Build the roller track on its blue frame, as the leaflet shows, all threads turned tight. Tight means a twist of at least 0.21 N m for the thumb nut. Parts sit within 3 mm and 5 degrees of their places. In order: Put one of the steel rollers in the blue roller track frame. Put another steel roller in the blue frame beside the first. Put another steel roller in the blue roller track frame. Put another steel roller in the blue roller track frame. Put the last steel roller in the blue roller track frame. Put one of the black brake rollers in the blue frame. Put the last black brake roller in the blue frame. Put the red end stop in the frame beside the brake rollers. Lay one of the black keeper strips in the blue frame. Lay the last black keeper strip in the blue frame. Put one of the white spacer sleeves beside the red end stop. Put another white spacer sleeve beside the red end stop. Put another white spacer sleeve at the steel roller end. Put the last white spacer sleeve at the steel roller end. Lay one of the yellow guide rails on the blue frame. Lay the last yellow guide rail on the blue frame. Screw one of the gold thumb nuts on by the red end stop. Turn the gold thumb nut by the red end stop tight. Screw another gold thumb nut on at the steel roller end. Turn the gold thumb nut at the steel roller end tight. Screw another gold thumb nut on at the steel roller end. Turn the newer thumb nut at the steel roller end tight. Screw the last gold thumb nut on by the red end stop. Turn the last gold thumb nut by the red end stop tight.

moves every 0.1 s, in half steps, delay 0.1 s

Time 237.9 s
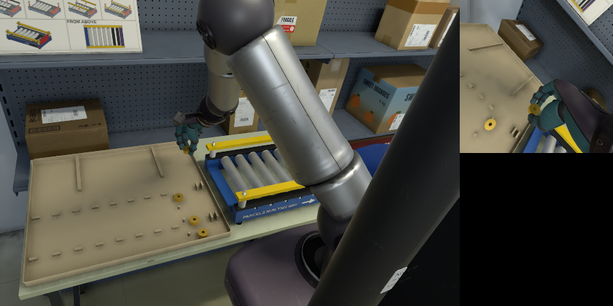C537 R486641440500600500439500579019t515528624i524561625m506563625r490540559l479539553e504528359

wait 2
Rr499501499l500501499
hold
B500499500
Rr500502499l500501500 B500492500
B500479500
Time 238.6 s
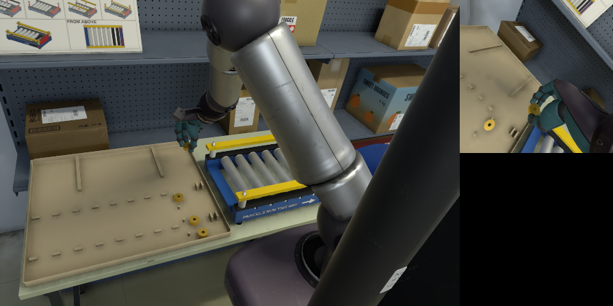C537 R486640441500600500439500579019t515528624i524561625m506563625r490542557l478541551e506526358

B500463500
B500450500
B499442500
R502498498 B499439500
B499441500
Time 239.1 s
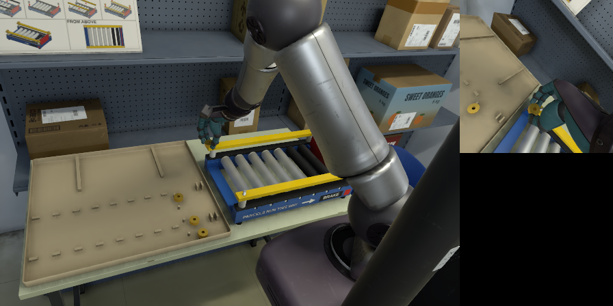C537 R504640448500600500439500579019t515528624i524561625m506563625r490543556l478542551e524526365

B500448500
B500458500
B500471500
B500486500
hold
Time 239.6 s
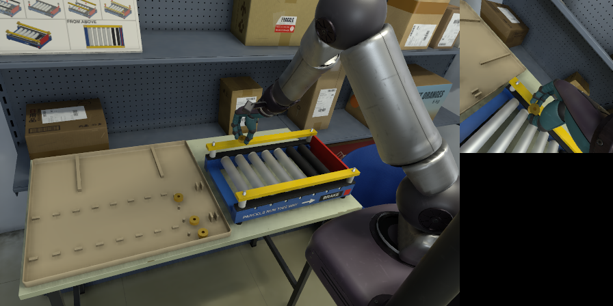C537 R528640458500600500439500579019t515528624i524561625m506563625r490543556l478542551e547526375

hold
hold
hold
hold
R504486501 B500500500
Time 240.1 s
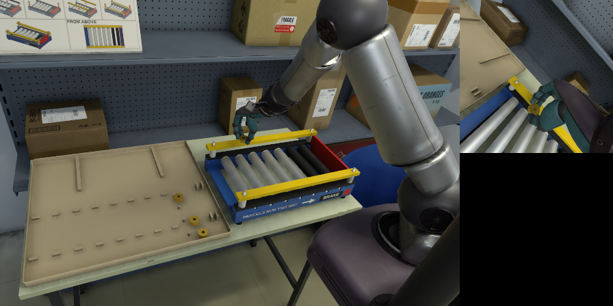C537 R528640458500600500439500579019t515528624i524561625m506563625r490543556l478542551e548526375

R506476501500498500500
R513474506500490500500
R526480512500482500500i498491497
R541488520500470500500
R554494528500460502500
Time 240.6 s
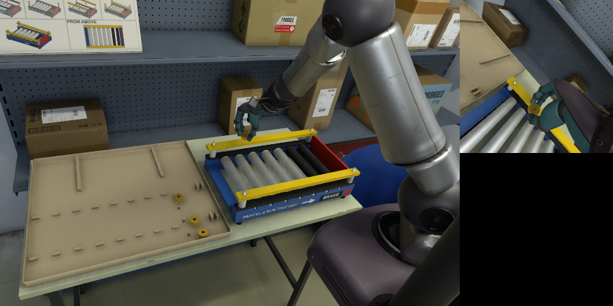C537 R529637459501600500436500577019t515528624i524561625m506563625r490543556l478542551e550525375

R564496534500452502500
R569498537500448502500
R571498539500446500500e525524577
R571498537500446500500e525530577
R571500537500446500500e525534577
